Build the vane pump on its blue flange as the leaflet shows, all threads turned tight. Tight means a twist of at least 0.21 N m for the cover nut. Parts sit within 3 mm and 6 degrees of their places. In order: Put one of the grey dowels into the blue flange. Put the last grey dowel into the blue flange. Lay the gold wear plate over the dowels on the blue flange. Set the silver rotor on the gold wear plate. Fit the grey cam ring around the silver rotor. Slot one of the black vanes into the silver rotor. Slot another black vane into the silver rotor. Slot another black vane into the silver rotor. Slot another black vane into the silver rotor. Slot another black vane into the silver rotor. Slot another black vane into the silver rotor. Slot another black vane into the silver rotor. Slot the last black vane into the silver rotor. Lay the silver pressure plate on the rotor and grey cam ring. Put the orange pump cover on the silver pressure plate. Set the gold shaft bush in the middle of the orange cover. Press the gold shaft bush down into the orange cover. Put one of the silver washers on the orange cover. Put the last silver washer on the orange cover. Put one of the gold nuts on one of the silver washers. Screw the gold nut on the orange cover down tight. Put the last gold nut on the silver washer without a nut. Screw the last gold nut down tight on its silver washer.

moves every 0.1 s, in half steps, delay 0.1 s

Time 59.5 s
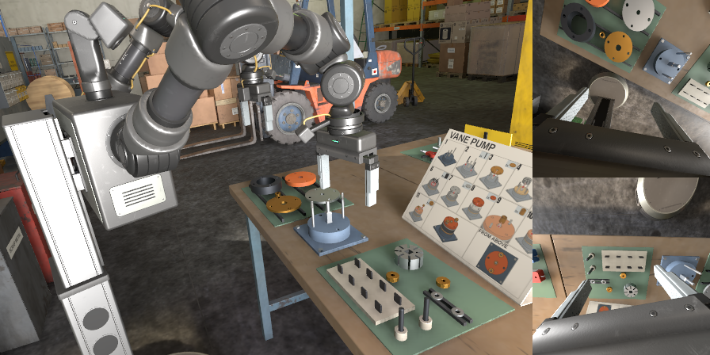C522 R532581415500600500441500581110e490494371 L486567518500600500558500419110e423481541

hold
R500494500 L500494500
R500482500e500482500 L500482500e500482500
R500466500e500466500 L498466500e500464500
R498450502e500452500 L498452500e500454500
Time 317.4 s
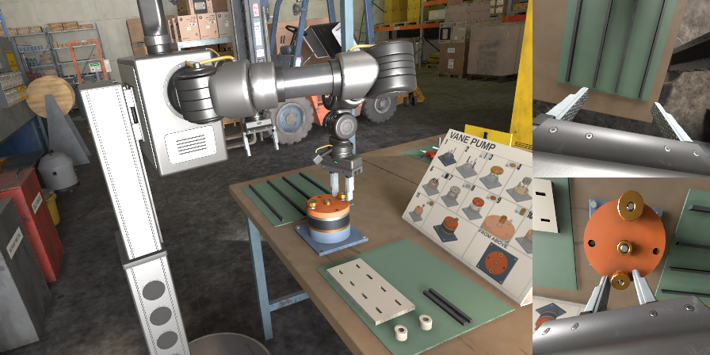C522 R543619493500600500433500575040e559526440 L483612597510597477407500463110e430522647

R500460492e498462490
R499458480e497452480
R498456454e494446454
R499458430e489454431
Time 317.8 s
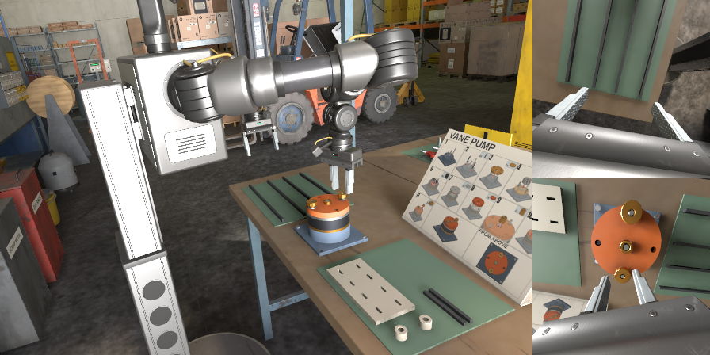C522 R543612492501600500433500575040e559519438 L483612597510597477407500463110e430522647

R500456412
R498460404
R498464404e472472397
R498472412e468466409
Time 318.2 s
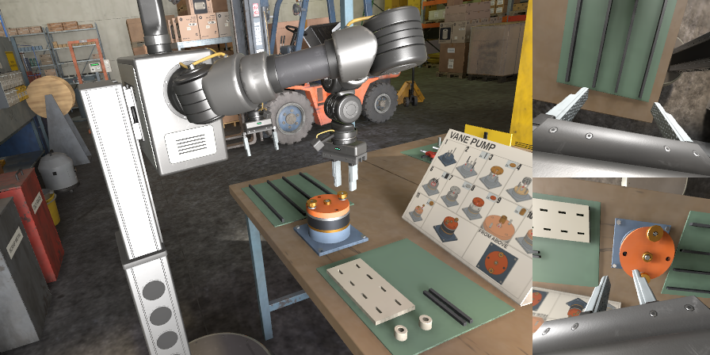C522 R543604475501600501433500575040e556512421 L483612597510597477407500463110e430522647

R499484436e473476433
R498496458
R501500480
hold
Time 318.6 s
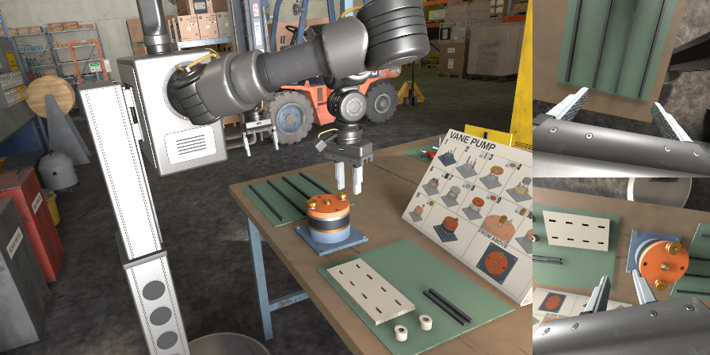C522 R542600461500600501433500575040e550507406 L483612597510597477407500463110e430523647

hold
hold
hold
hold
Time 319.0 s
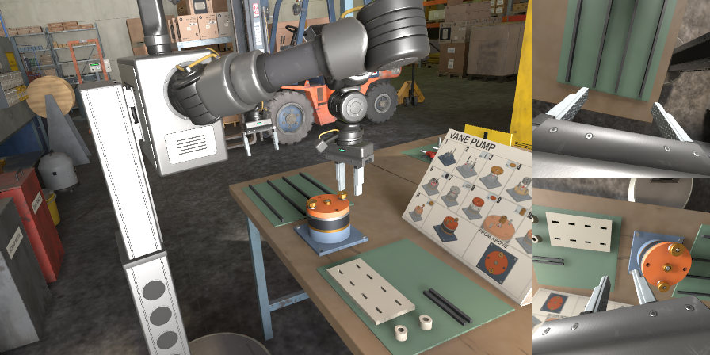C522 R542600460500600500433500575040e550508405 L483612597510597477407500463110e430522647

hold
hold
hold
hold
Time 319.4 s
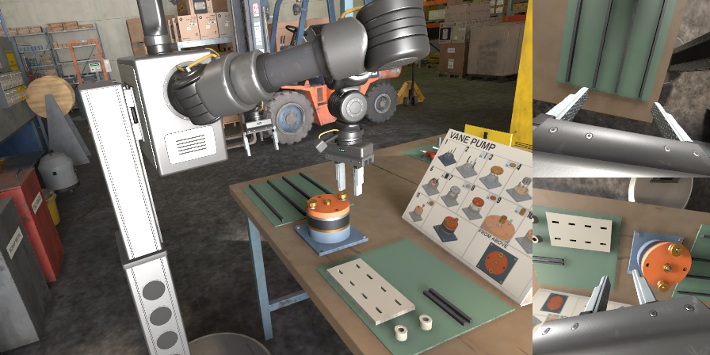C522 R542600460500600500433500575040e550508405 L483612597510597477407500463110e430522647

hold
hold
hold
hold
